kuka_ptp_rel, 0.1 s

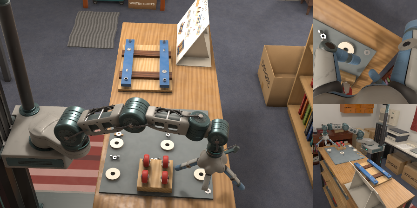R joints 34 -22 57 42 -1 81 98, 711 -198 72, -2 1 -100, -31 -95 0, 34, tips 0 -27 128, 124 0 138, 0 27 127, -124 0 138. Torso joints 588. Base. Camera 506 -1159 1308, 0 75 -67, 100 2 2

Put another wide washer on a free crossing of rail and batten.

PTP_REL {A1 -0.24, A2 0.84, A3 0.43, A4 -0.46, A5 -1.60, A6 -0.11, A7 1.42}
GRIP(34.4)
